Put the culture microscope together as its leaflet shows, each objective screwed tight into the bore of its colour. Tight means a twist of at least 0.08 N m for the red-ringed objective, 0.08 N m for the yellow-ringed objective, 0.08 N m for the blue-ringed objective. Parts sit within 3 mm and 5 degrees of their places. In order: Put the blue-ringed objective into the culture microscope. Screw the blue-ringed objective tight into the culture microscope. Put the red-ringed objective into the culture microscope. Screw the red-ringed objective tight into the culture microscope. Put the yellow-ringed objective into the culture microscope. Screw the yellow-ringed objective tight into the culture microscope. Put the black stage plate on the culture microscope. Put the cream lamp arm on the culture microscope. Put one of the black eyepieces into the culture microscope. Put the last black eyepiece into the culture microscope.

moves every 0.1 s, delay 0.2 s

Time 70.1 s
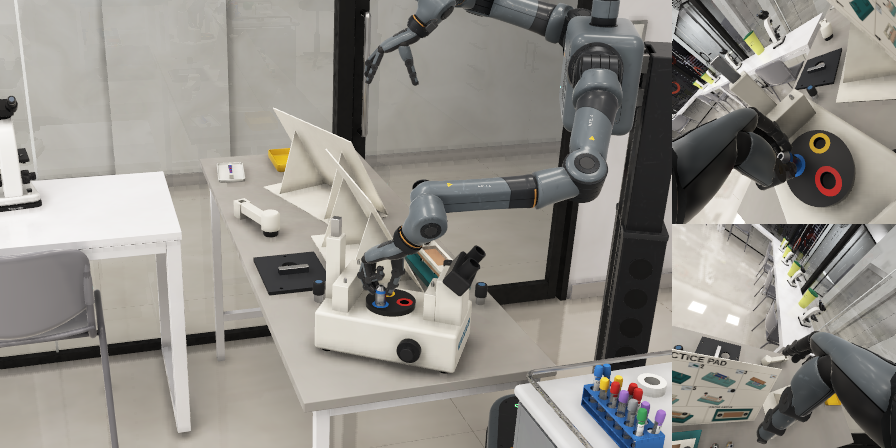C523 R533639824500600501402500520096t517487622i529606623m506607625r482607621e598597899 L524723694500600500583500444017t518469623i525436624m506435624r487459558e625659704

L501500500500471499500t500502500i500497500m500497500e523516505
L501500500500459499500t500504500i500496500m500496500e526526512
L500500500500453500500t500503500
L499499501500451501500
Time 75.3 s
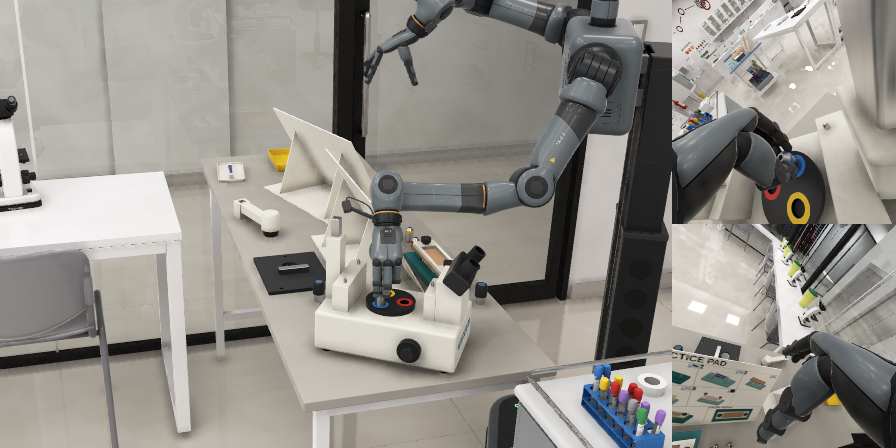C523 R533639824500600501402500520096t517487622i529606623m506607625r482607621e598597899 L523723694499600500503500600015t518469623i525438624m506436624r487460565e615680737

L503499499500555501500t501482494i499508498m500508497r500500497
L503499499500557501500t500484495i499507498m500507498r500500497
L502499498500557501500t500486496i500506499m500506498r500500497e528479459
L502500498500556501500t500489496i500505498m500506498
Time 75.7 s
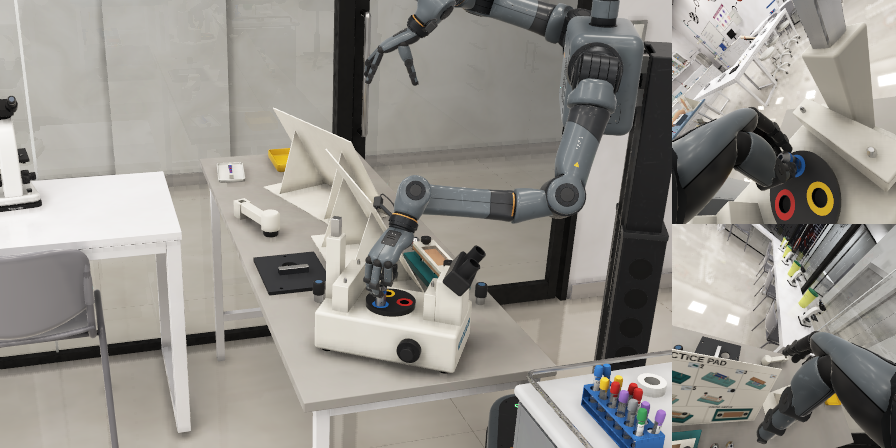C523 R533639825500600501402500520096t517487622i529606623m506607625r482607621e598597899 L523723695500600500578500563015t518469623i525439624m506436624r487460561e632680724

L502500498500554501500t499490497i500504499m500505498r500499498
L502500497501552500500t499492498m500504499r500499498
L502500497501550500500i500504499e479473481
L501500497501544501500t500496499i500502499m500503499
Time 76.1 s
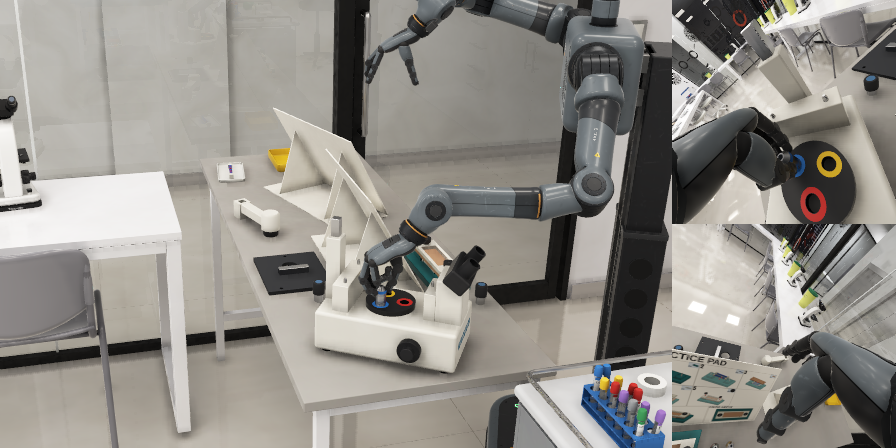C523 R533639824500600501402500520096t517487622i529606623m506607625r482607621e598597899 L524723694500600499600500497015t518469623i525438624m506436624r487459558e634666708

L500499498501533501500t500499500i500501500m500501500r500501501
L500499498501516501500t500501500i500499500m500499500
L500499498500498500500t500502500i500499500
L500500499500481500500t499502500i500498500m500498500
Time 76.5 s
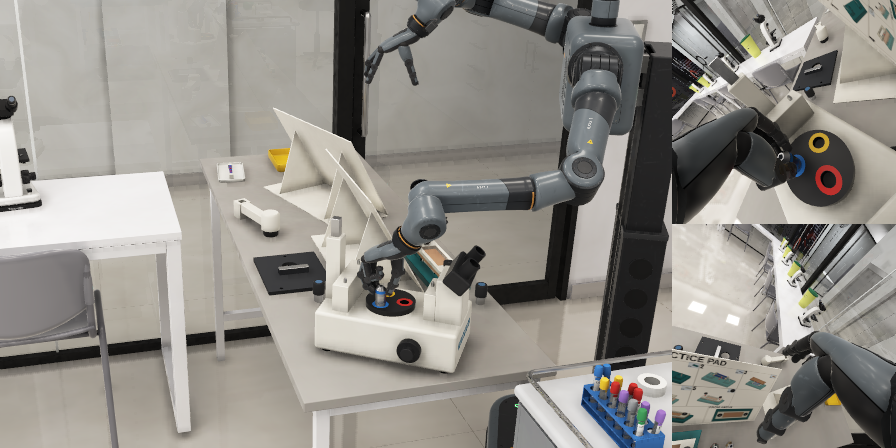C523 R533639824500600501402500520096t517487622i529606623m506607625r482607621e598597899 L524723694500600500583500444017t519470623i525437625m506435625r487459558e625661706

L501501499500465499500t499503500i500498500m500497500
L501500500500456499500t500503500i500497500
L500499501500452500500i500498499e520525516
L498499501500450501500
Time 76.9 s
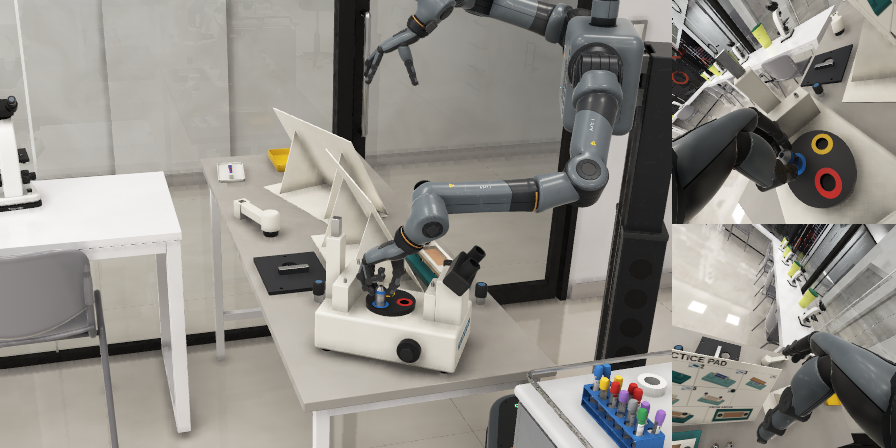C523 R533639824500600501402500520096t517487622i529606623m506607625r482607621e598597899 L524723693501600500597499477023t518472623i525433625m506433625r487460558e634665706

L498500501500448500500i500500499
L497500501499445499500i500501500
L498501501499443499500t499501500i500499501m500499500r500500504
L498500502499443499500t498499500i500499501m500502500r500500508
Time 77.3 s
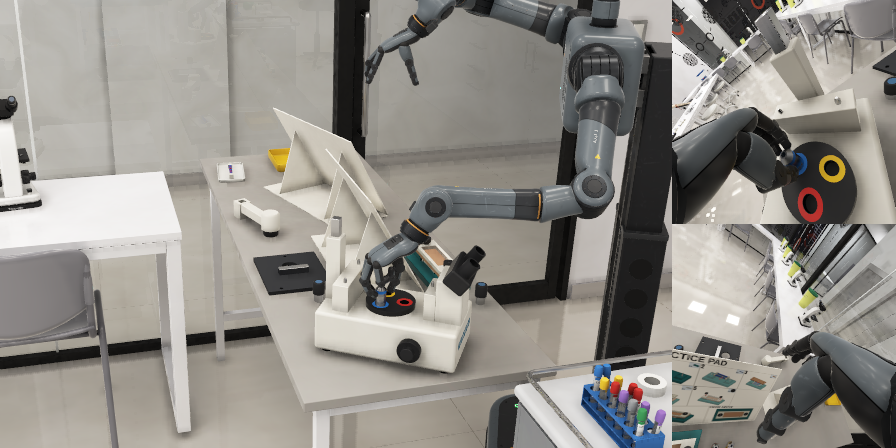C523 R533639824500600501402500520096t517487622i529606623m506607625r482607621e598598899 L524723693500600501581499559026t518474623i525432624m506431625r487460558e633677720

L498500501499445499500t499496500i500504500m500505500
L498500501499448499500r500500505
L499501501499460498500t500501500i499505500m500504500
L500500501500475498500t501495499i500501500m500501499r500499500
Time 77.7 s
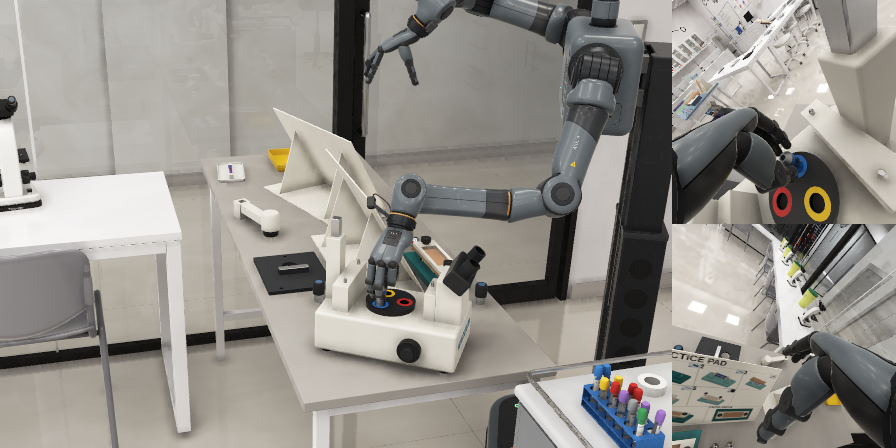C523 R533639824500600501402500520096t517487622i529606623m506607625r482607621e598598899 L523723694499600500522500598023t517473623i525433625m506434625r487460566e616680735

L501500501500494499500t501487497i500504499m500504498r500500497
L501500501500511500500t502481494i500506497m500507496e511502492
L502500500500530500500t501484495r500500497
L502500499500545500500t501484495i500506498m500509496r500500497
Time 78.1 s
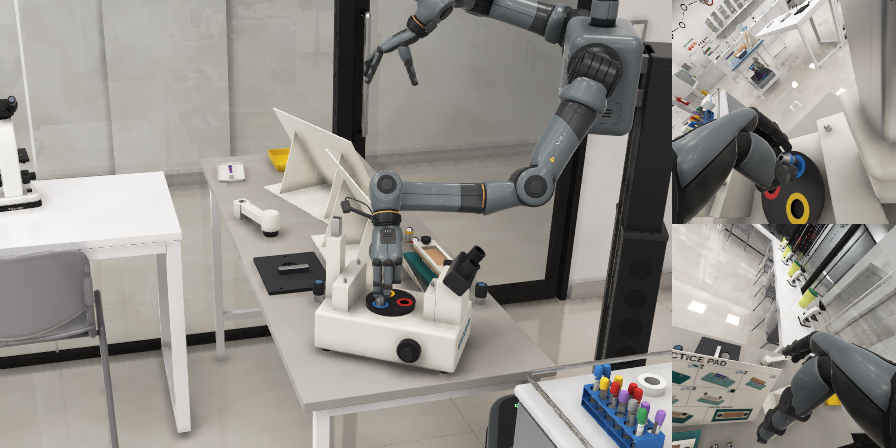C523 R533639824500600501402500520096t517487622i529606623m506607625r482607621e598597899 L523723694499600500499500600016t518469623i525438624m506436624r487460564e612679737

L502499499500553500500t501483494i500507498m500510496r500500497
L502499499500556501500t501481493r500500497e542494465
L502499498500557501500t501480493i499509498m500512496r500500497
L502499498500557501500t500481494i499508498m500511496
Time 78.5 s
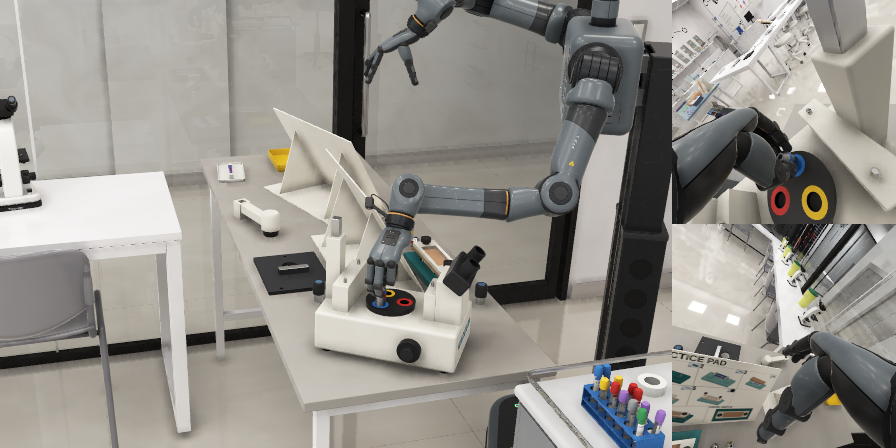C523 R533639825500600501402500520096t517487622i529606623m506607625r482607621e598597899 L523723695500600500558500582015t518468622i525438623m506436624r487460561e629680725

L502499498500554501500t500482494r500499497
L502500497501552501500t499483495i500507498m500510496
L502500497501550501500t499486496i500506498m500509497
L501500497500548501500t499487496i500505498m500508497r500499499
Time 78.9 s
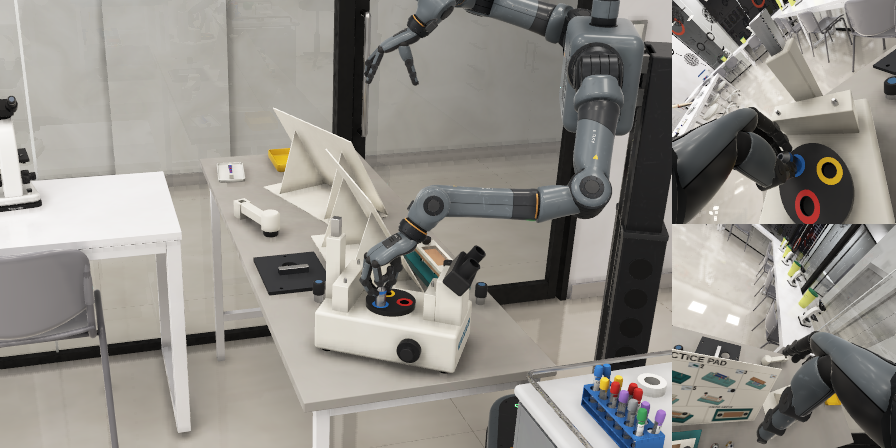C523 R533639824500600501402500520096t517487622i529606623m506607625r482607621e598597899 L524723694501600500600499504015t518468623i525438624m506436624r487459558e635668709

L500500497500542501500t499494498i500503499m500505498
L500499498501532501500t500499500i500501500m500501500r500500501
L500499498501516501500t499501500i500500501m500499500r500501501
L500500499500498500500t499502500i500499500m500498500
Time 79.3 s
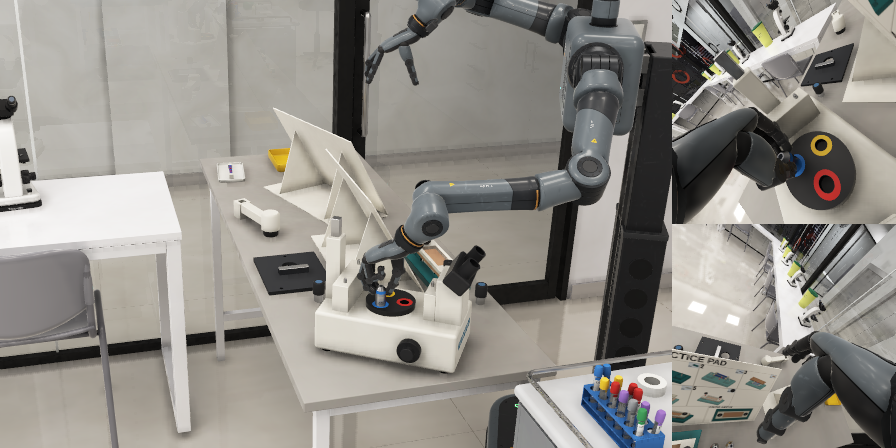C523 R533639824500600501402500520096t517487622i529606623m506607625r482607621e598597899 L524723694500600500585500447016t519469623i525437624m506436624r487458557e626660705

L501500499500481499500t499502500i500499500m500497500
L501500500500466499500t500502500i500499499m500497500e525510500
L501500501500456499500t500503500i500498499m500497500
L499499501500452500500i500498499
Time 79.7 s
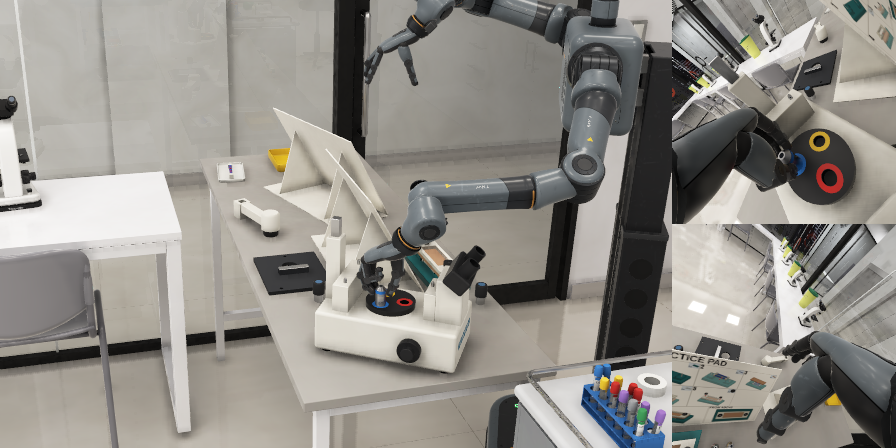C523 R533639824500600501402500520096t517487622i529606623m506607625r482607621e598597899 L524723693501600500595499469021t518471623i525434625m506433624r487459558e631661704

L498499501500452501500t499499500i500499500m500502500r500501509e510530525
L498500501500451501500t499496500i500498500m500505500
L498500501500450500500i500497501
L498500501499460499500m500505500
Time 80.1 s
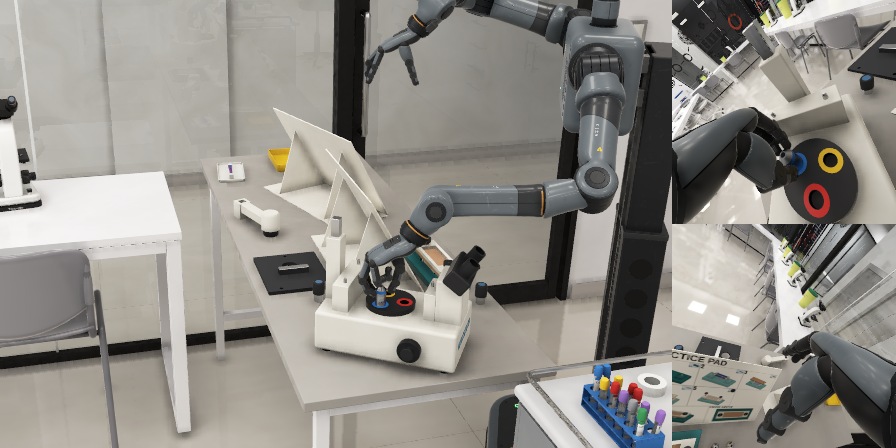C523 R533639824500600501402500520096t517487622i529606623m506607625r482607621e598597899 L524723694500600501595500530024t518473623i525432624m506433624r487460562e636673713

L499500502499475499500t500499500i500500501m500500499
L499500501499494500500t501491498i500505499m500503499r500500498
L500501500500511500500t502482494i499510497m500507496r500500497
L501501499500529500500
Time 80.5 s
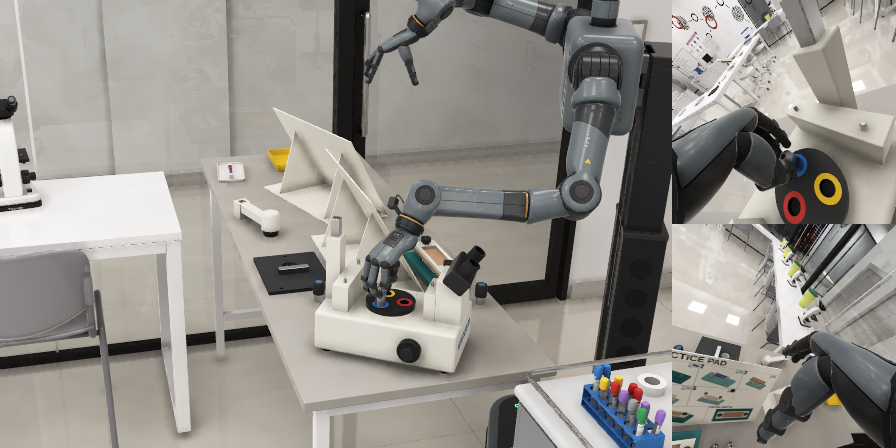C523 R533639825500600501402500520096t517487622i529606623m506607625r482607621e598597899 L524723694499600500570500571022t517471623i526430625m506436624r487460567e632678721

L501500499500544500500t502483495m500507497r500500497
L500500499500550500500t500482494i500506499m500509497r500500497
L500500499500550501500t498480493i499508498m500510496
L500500500501549501500r500500497
